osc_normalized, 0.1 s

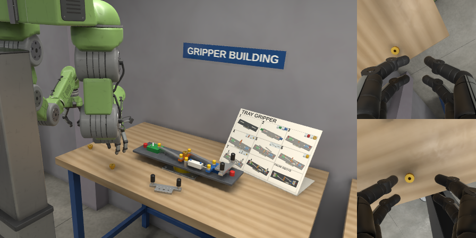R 411 85 964, 0 -1 -100, -30 -95 1, 59, tips 19 -37 146, 18 38 146, -18 37 146, -18 -37 146. L 425 402 1010, 0 0 -100, -83 55 0, 23, tips 19 19 146, 18 -19 146, -18 -19 146, -18 18 146. Base. Camera -469 -825 1534, 80 52 -32, 55 -83 4

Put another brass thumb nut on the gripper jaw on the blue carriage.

[-0.024, 0.049, -0.105, -0.002, 0.003, 0.158, 0.06, 0.000, 0.000, 0.000, 0.000, 0.000, 0.000, 0.000, 0.000, 0.000, 0.000, 0.000, 0.000, 0.000, 0.000, 0.000, 0.000, 0.000, 0.000, 0.64, 0.000, 0.000, 0.000, 0.000, 0.000, 0.000, 0.000, 0.000, 0.000, 0.000, 0.000, 0.000, 0.000, 0.000, 0.000]
